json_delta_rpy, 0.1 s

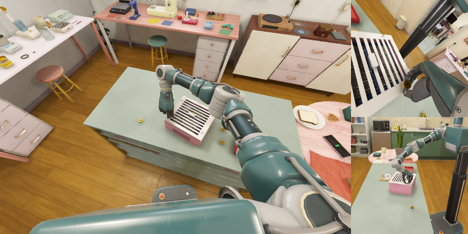R 516 -11 137, 0 1 -100, -100 4 0, 19, tips 14 26 124, 24 60 125, 6 59 125, -10 42 56, -22 42 51. Base. Head -5 58. Camera 123 -7 729, 53 -4 -85, -9 -100 0

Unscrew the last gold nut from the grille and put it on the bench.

{"arm": {"position": {"x": -0.1, "y": -0.1, "z": 0.6}, "grip": 0.04}}
